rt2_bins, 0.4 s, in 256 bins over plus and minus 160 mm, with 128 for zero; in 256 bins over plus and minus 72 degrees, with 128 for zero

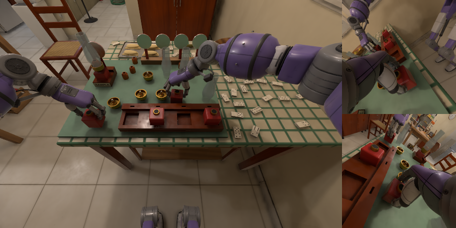R 573 -28 60, -1 0 -100, 15 99 0, 51, tips 15 14 125, 24 80 126, 6 80 125, -10 40 63. L 446 307 78, 0 0 -100, 0 100 0, 51, tips 15 -12 124, 24 -78 125, 7 -78 126, -10 -41 62. Base. Head 0 56. Camera 174 0 484, 57 0 -83, 0 -100 0

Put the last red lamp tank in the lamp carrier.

0 127 127 140 128 128 128 158 128 129 128 128 126 128 128 126 128 128 128 125 129 93 155 123 124 128 159 128 128 128 128 128 128 128 129 127 128 128 127 128 128 128 128 128
